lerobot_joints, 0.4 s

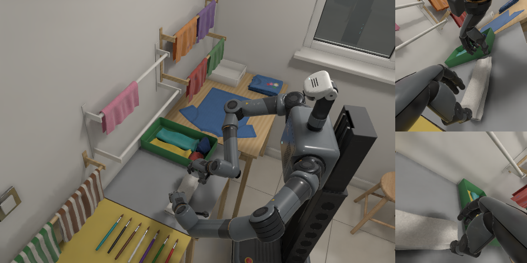R joints 69 23 -87 103 37 -113 136, 511 18 88, 12 -11 -99, 72 -67 16, 47, tips 16 15 123, 26 78 124, 6 79 124, -15 79 121. L joints 78 77 -116 95 8 30 62, 560 201 85, 10 -25 -96, -36 89 -27, 43, tips 17 -17 123, 26 -76 125, 6 -76 125, -15 -77 121. Torso joints 618. Base. Camera 465 1039 1346, 4 -73 -68, -99 -12 7
{"right_j1.pos": 68.7, "right_j2.pos": 22.5, "right_j3.pos": -87.4, "right_j4.pos": 103.3, "right_j5.pos": 36.7, "right_j6.pos": -113.4, "right_j7.pos": 136.4, "right_grip.pos": 49, "right_thumb_x.pos": 16.3, "right_thumb_y.pos": 15.2, "right_thumb_z.pos": 123.5, "right_index_x.pos": 26.4, "right_index_y.pos": 78.4, "right_index_z.pos": 124.3, "right_middle_x.pos": 5.6, "right_middle_y.pos": 78.7, "right_middle_z.pos": 124.4, "right_ring_x.pos": -15.4, "right_ring_y.pos": 78.8, "right_ring_z.pos": 121.1, "left_j1.pos": 77.9, "left_j2.pos": 76.9, "left_j3.pos": -116.1, "left_j4.pos": 95.4, "left_j5.pos": 8.2, "left_j6.pos": 30.2, "left_j7.pos": 62.0, "left_grip.pos": 45, "left_thumb_x.pos": 16.7, "left_thumb_y.pos": -17.0, "left_thumb_z.pos": 123.5, "left_index_x.pos": 26.2, "left_index_y.pos": -76.4, "left_index_z.pos": 124.7, "left_middle_x.pos": 5.6, "left_middle_y.pos": -76.5, "left_middle_z.pos": 124.6, "left_ring_x.pos": -15.3, "left_ring_y.pos": -77.0, "left_ring_z.pos": 120.9, "t1.pos": 618.3, "forward.pos": 0.0, "left.pos": 0.0, "turn_left.pos": 0.0}

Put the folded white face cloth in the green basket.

{"right_j1.pos": 72.2, "right_j2.pos": 21.5, "right_j3.pos": -85.5, "right_j4.pos": 98.1, "right_j5.pos": 49.7, "right_j6.pos": -113.0, "right_j7.pos": 146.8, "right_grip.pos": 51, "right_thumb_x.pos": 16.3, "right_thumb_y.pos": 14.4, "right_thumb_z.pos": 123.5, "right_index_x.pos": 26.4, "right_index_y.pos": 79.5, "right_index_z.pos": 124.3, "right_middle_x.pos": 5.6, "right_middle_y.pos": 79.8, "right_middle_z.pos": 124.4, "right_ring_x.pos": -15.3, "right_ring_y.pos": 79.4, "right_ring_z.pos": 121.2, "left_j1.pos": 82.2, "left_j2.pos": 67.5, "left_j3.pos": -121.0, "left_j4.pos": 80.4, "left_j5.pos": 2.2, "left_j6.pos": 48.4, "left_j7.pos": 61.5, "left_grip.pos": 46, "left_thumb_x.pos": 16.8, "left_thumb_y.pos": -16.3, "left_thumb_z.pos": 123.5, "left_index_x.pos": 26.1, "left_index_y.pos": -76.4, "left_index_z.pos": 124.7, "left_middle_x.pos": 5.6, "left_middle_y.pos": -76.6, "left_middle_z.pos": 124.6, "left_ring_x.pos": -15.2, "left_ring_y.pos": -77.6, "left_ring_z.pos": 121.0, "t1.pos": 617.6, "forward.pos": 0.0, "left.pos": 0.2, "turn_left.pos": 0.0}
